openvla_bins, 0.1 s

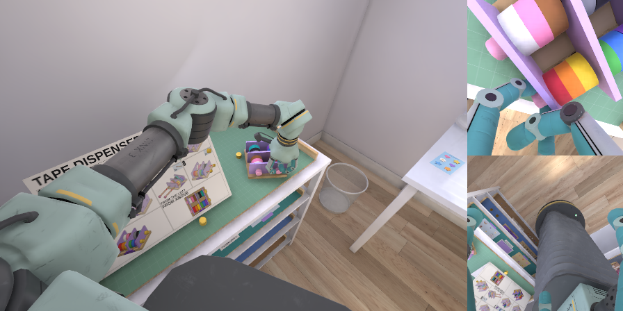R 422 45 163, 0 70 71, -47 63 -62, 142, tips 0 -82 147, 71 41 147, -71 41 147. L 156 45 766, 0 61 79, -3 -79 61, 26, tips 0 -29 102, 16 -8 147, -16 -7 147. Base. Head 22 46. Camera 634, 0 -70 -72

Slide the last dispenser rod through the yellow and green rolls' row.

128 128 128 128 128 128 255 128 128 128 128 128 128 128 128 128 128 128 128 128 128 128 21 128 128 128 128 128 128 128 128 128 128 128 128 128 128
